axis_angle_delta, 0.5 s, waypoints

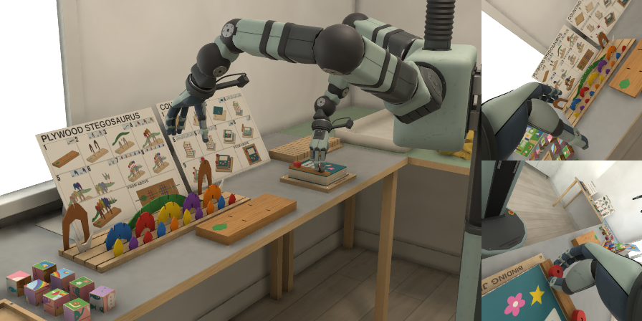R 405 -283 71, -1 0 -100, -7 100 0, 19, tips 12 23 104, 20 54 105, 5 54 105, -8 33 52. L 530 371 326, 0 1 -100, -91 41 1, 81, tips 13 10 103, 18 -89 104, 3 -89 105, -11 -90 102. Base. Camera -111 1612 694, 37 -88 -30, -92 -39 0

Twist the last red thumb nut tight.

right position: 0.2 -0.1 0.2; rotation: -0.01 0.00 -1.00 64.8; gripper: 0.4; thumb: 0.2 1.5 -0.4; index: -0.1 -0.8 -0.2; middle: 0.1 -0.7 -0.2; ring: 0.0 0.0 -0.2
left position: 0.0 0.1 0.0
base: 0.0 0.0 0.0
